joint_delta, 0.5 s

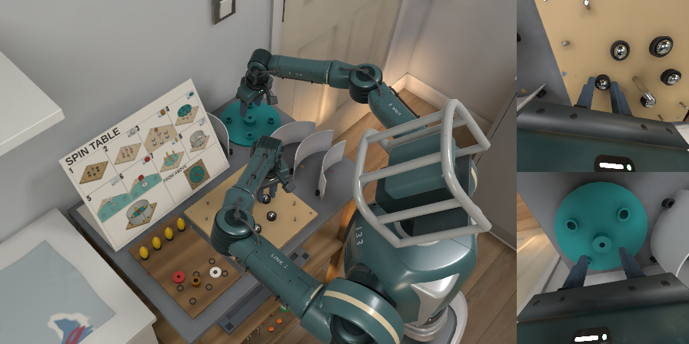R joints 95 34 -106 49 -83 74 -155, 648 -337 76, 17 -3 -98, 17 99 0, 56. L joints 93 -6 -104 73 97 -77 47, 439 -103 38, 0 0 -100, 50 86 0, 29. Torso joints 344. Base. Camera 12 646 1282, 31 -52 -80, -84 -54 2

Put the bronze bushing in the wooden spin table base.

R501500500500500501500500 L558548542550536450498504 B500500500
